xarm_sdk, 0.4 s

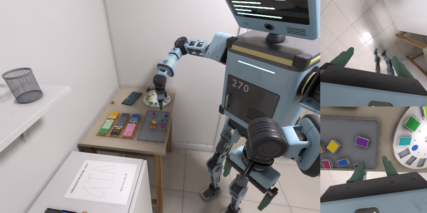R 280 -499 65, -1 0 -100, -44 -90 0, 50. L 471 274 288, 0 0 -100, 0 -100 0, 110. Base. Camera 819 390 786, -42 -70 -57, -85 53 -3
right.set_servo_cartesian([280.0, -499.4, 65.3, 179.9, 0.3, -26.1])
right.set_gripper_position(390)
left.set_servo_cartesian([470.9, 273.8, 287.5, -180.0, 0.0, 0.1])
left.set_gripper_position(850)
base.move(0.0, 0.0, 0.0)

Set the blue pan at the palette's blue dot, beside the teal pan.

right.set_servo_cartesian([321.2, -415.2, 55.8, 180.0, 0.0, -22.5])
left.set_servo_cartesian([471.0, 273.8, 287.5, -180.0, 0.0, 0.1])
base.move(-0.1, 0.0, 0.0)
